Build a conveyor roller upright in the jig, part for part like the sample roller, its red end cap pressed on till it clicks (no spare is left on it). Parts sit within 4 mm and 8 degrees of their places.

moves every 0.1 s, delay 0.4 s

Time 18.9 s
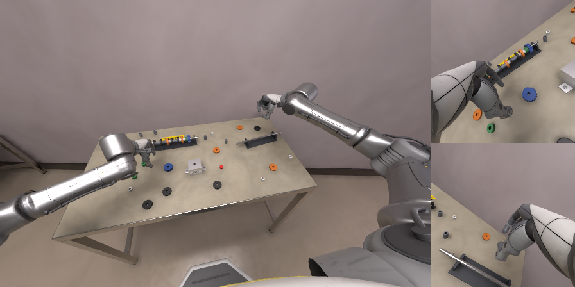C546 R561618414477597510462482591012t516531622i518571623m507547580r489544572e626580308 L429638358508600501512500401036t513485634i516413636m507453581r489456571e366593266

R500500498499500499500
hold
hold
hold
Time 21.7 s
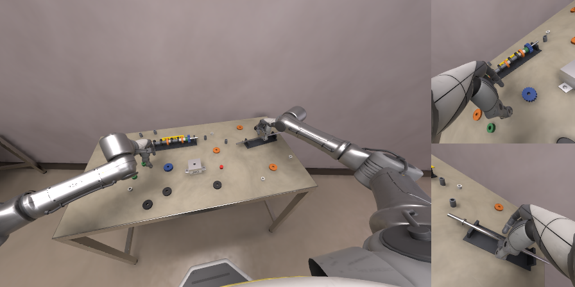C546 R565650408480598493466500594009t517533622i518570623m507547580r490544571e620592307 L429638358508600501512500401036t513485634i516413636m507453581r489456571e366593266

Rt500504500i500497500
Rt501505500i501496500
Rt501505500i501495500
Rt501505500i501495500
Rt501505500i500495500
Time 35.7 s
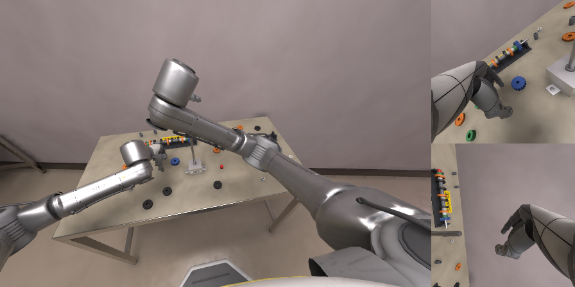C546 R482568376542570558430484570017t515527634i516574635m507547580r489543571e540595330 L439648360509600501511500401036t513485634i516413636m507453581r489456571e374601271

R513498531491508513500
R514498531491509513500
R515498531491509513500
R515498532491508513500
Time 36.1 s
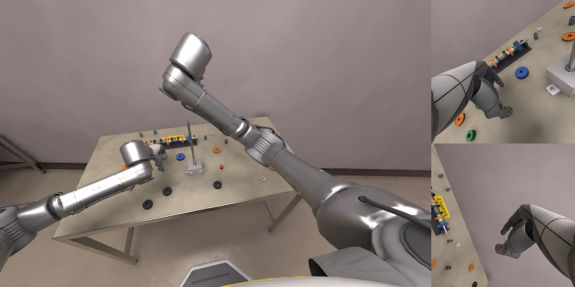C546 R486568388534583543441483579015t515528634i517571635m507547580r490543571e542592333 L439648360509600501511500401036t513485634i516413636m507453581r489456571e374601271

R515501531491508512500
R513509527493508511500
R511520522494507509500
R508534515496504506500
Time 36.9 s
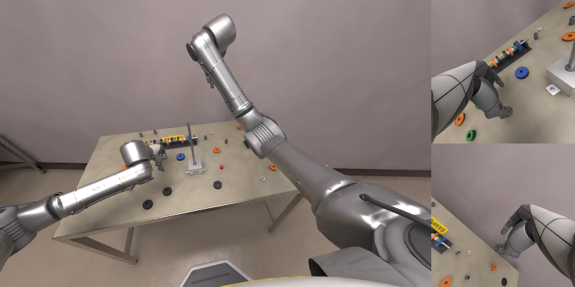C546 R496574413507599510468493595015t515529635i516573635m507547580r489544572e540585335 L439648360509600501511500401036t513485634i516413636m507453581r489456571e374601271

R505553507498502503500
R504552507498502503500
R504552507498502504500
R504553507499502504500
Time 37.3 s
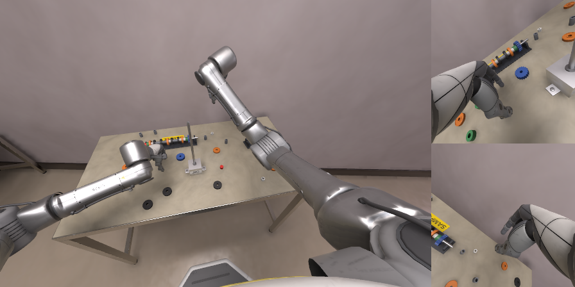C546 R497597417502600506472495596015t515529635i516573635m507547580r489544572e547594332 L439648360509600501511500401036t513485634i516413636m507453581r489456571e374601270

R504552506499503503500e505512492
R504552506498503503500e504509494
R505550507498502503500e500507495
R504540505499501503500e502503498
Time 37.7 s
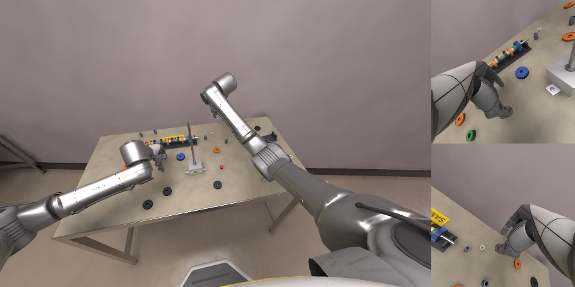C546 R498617420498600502475497597015t515529635i516573635m507547580r489544572e549604326 L439648360509600501511500401036t513485634i516413636m507453581r489456571e374601271

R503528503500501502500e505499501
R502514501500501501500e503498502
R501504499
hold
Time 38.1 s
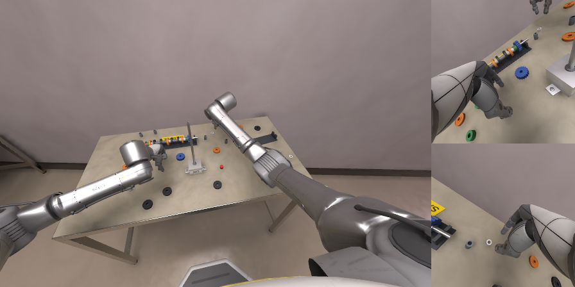C546 R499642424493600498478500598015t515529635i516573635m507547580r489544572e550608323 L439648360509600501511500401036t513485634i516413636m507453581r489456571e374601270

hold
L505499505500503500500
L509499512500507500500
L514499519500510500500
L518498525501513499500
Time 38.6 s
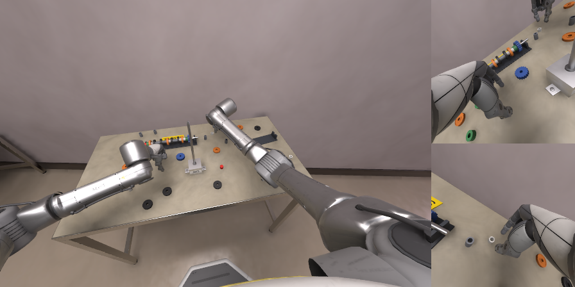C546 R500648424492600498479500598015t515529635i516573635m507547580r489544572e552608323 L439648360509600501511500401036t513485634i516413636m507453581r489456571e374601271

L520498527501515499500
L519498526501514500500
L516498520500512500500
L511498514500508500500
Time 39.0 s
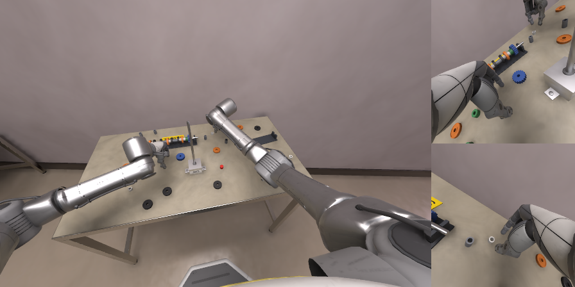C546 R500648424492600498479500598015t515529635i516573635m507547580r489544572e552608323 L442648365509600500502500400036t513485634i516413636m507453581r489456571e376599275

L506498507501504500500
L502498502
hold
hold
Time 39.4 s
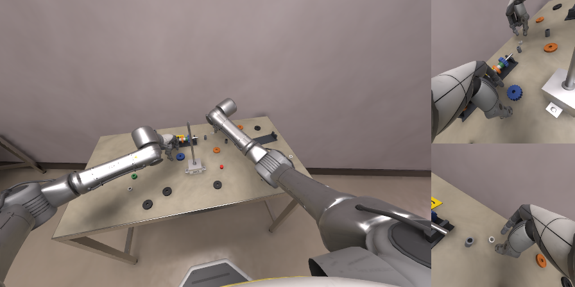C546 R500648424492600498479500598015t515529635i516573635m507547580r489544572e552609323 L450648375509600498481499402036t513485634i516413636m507453581r489456571e382595285

hold
L504505499
L506511498
L508515497e507507501
L509517497i500502500
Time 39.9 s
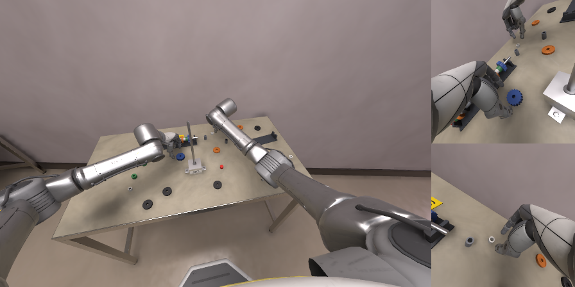C546 R500648424492600498479500598015t515529635i516573635m507547580r489544572e552609323 L451647378508600498478500402036t513485634i516413636m507453581r489456571e383594286

L506513498t501497500i500505500
L502507498t501494500i500508500
L501502499t502491500i500510500
Lt502491500i500511500
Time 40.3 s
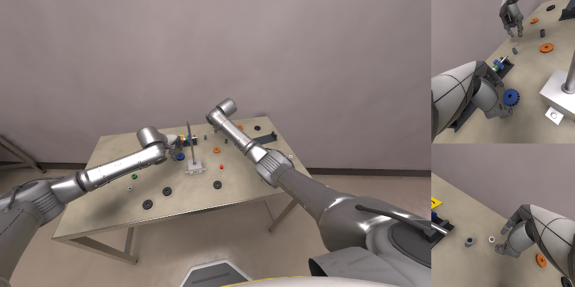C546 R500648424492600498479500598015t515529635i516573635m507547580r489544572e552608323 L453651378508600498478500402036t513485634i516413636m507453581r489456571e385597286

Lt501495500i500508500
Lt500497499i501506498m500500499
Lt500491498i501511497m500500496r500500497
Lt501485497i502515496
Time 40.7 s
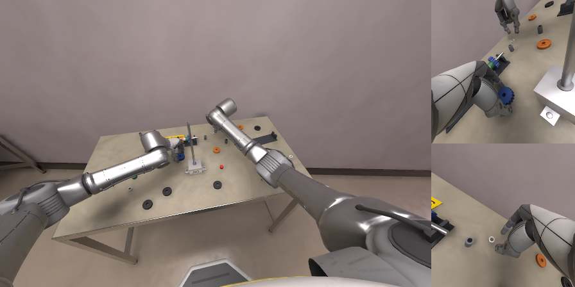C546 R500648424492600498479500598015t515529635i516573635m507547580r489544572e552609323 L455656377509600498478500402027t514480634i516420636m507453581r489456571e386599286

L500498499t501484497m500500496r500500497
L500492499t501483497i502516497m500500497r500500497
L499484499500501500500t501483497m500500497r500500497
L500471498500502500500t501484497m500500497r500499497
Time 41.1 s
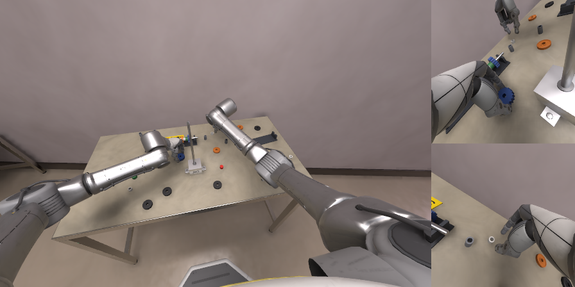C546 R500648424492600498479500598015t515529635i516573635m507547580r489544572e552609323 L455656377509600498478500402026t514480634i517423635m507453579r489456570e386599286

L501459496500503500500t501484497m500500497r500499497
L504450493500505500500t501484497m500500497r500499497
L508447491499507500500t501484497m500500497r500499497e489466510
L510445490499509500500t501484497m500500497
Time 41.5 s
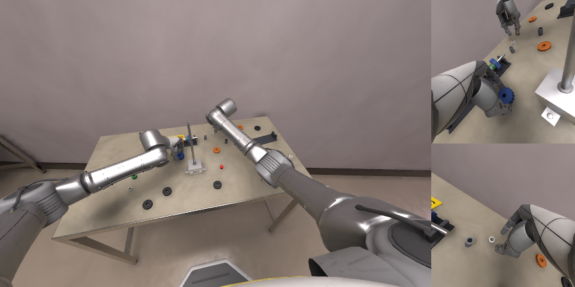C546 R500648424492600498479500598015t515529635i516573635m507547580r489544572e552609323 L455653377508600498478500403024t514479634i517424636m507453575r489456566e385597286

L510445490499509500500t501484497m500499497r500499498
L510445489499509500500t501484497
L510444489499509500500t501484497r500499499
L509445489500508500500t501484497
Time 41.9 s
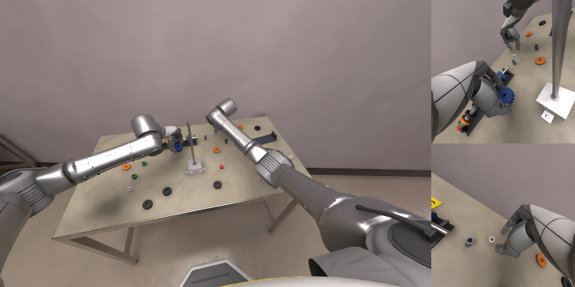C546 R500648424492600498479500598015t515529635i516573635m507547580r489544572e552609323 L456633375509600498471501404024t514479634i517424636m507453571r489455562e380586289

L510444490500508499500t501484497
L510446490499508500500t501484497e501463509
L511449489499508500500t501484497
L512459490499506500500t501484497
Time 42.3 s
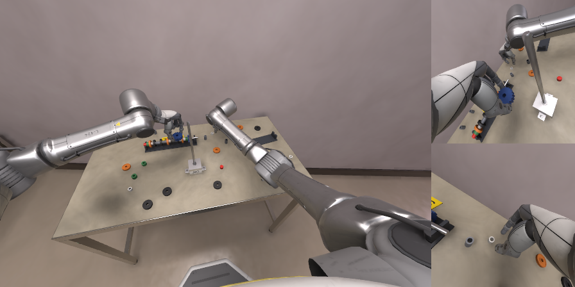C546 R500648424492600498479500598015t515529635i516573635m507547580r489544572e552609323 L460613371508600497460500409025t514479634i517424636m507452568r489454560e377572293

L512471490499504500500t501484497
L510482492t501484497
L508490495t501484497
L504495497t501484497
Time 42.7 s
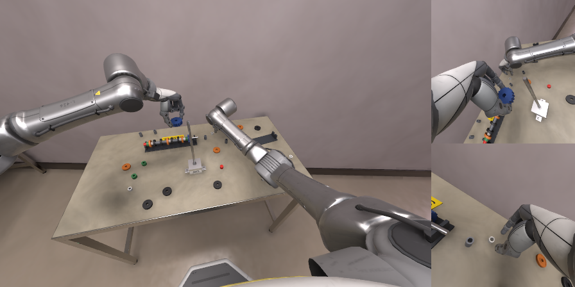C546 R500648424492600498479500598015t515529635i516573635m507547580r489544572e552608323 L464587366507600496448501415025t514479634i517424636m507452568r489453560e377557295

Lt501484497
Lt501484497
Lt501484497
L501499499t501484497
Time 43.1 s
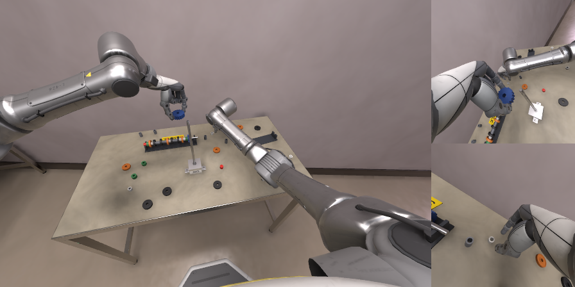C546 R500648424492600498479500598015t515529635i516573635m507547580r489544572e552608323 L468578363507600495445500417025t514479634i517424636m507452568r489453560e379551298

Lt501484497
Lt501484497
Lt501484497
Lt501484497
Lt501484497
Lt501484497
Lt501484497
Lt501484497
L502499497t501484497
L506500495t501484497
L511500493t501484497
L516500490t501484497
L517500489t501484497
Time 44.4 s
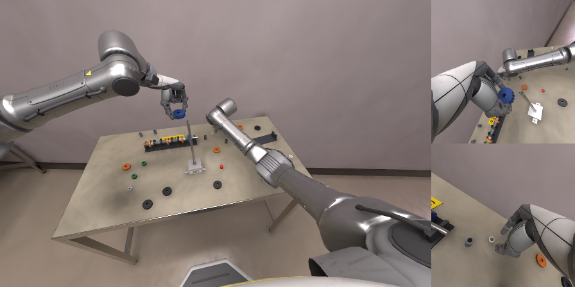C546 R500648424492600498479500598015t515529635i516573635m507547580r489544572e552608323 L469578363507600495445500417025t514479634i517424636m507452568r489453560e379551298

L514499490t501484497
L509500493t501484497
L504502497t501484497
L501505499t501484497
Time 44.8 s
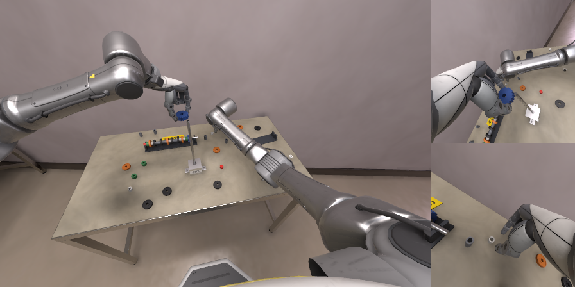C546 R500648424492600498479500598015t515529635i516573635m507547580r489544572e552608323 L472578361507600495445500416025t514479634i517424636m507452568r489453560e381551299

L500507499t501484497
L500511499499500498500t501484497
L500516499497500495500t501484497
L499521500495500491500t501484497
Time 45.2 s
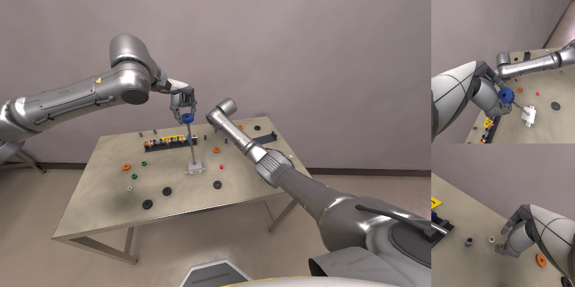C546 R500648424492600498479500598015t515529635i516573635m507547580r489544572e552608323 L477579358507600495445500416025t514479634i517424636m507452568r489453560e382552301

L497526501492500488500t501484497
L496529501491500486500t501484497
L497531501491500486500t501484497
L499535500493500488500t501484497
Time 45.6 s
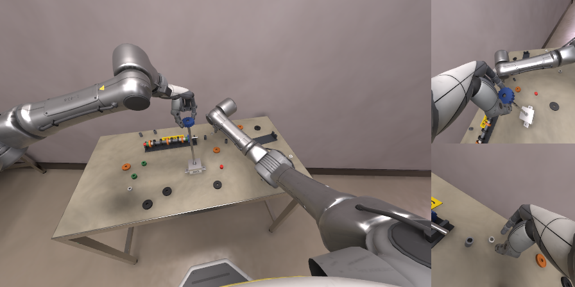C546 R500648424492600498479500598015t515529635i516573635m507547580r489544572e552608323 L477584358511599493445500417025t514479634i517424636m507452568r489453560e381556299

L500541499496499493500t501484497
L500546499t501484497i501515496
L500548499t501484497
L500549499500500500500t502484497
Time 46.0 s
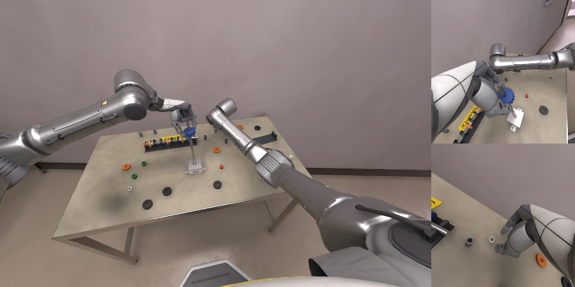C546 R500648424492600498479500598015t515529635i516573635m507547580r489544572e552608323 L476596358530593480445500417025t514479634i517424636m507452568r489453560e378569294

L501548498t501484497e506524492
L501547498t501484497
L501542499t501484497
L500533499t501491499i502509499
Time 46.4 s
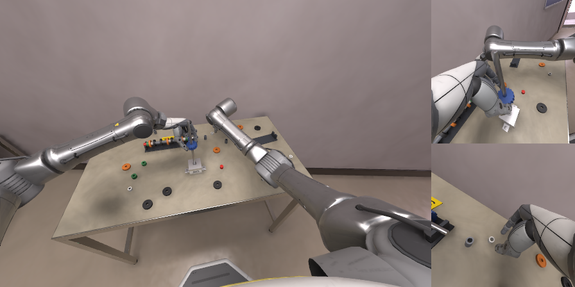C546 R500648424492600498479500598015t515529635i516573635m507547580r489544572e552608323 L476616358535591477445500416025t514479634i516424635m507452568r489453560e379582290

L500519499t500499500i500501500
L500508499t500501500i500499500
hold
Lt500501500i500500499
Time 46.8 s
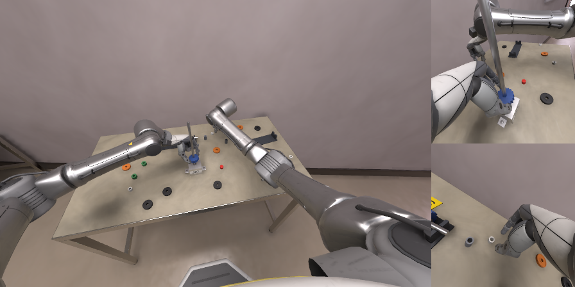C546 R500648424492600498479500598015t515529635i516573635m507547580r489544572e552609323 L476637358536590476445500417025t514479634i516424635m507452568r489453560e382592286

Lt500501500i500499500
L501499499t499504500i500496500
Lt499506500i500491500m500501505r500502505
Lt499504500i500493500m500502508
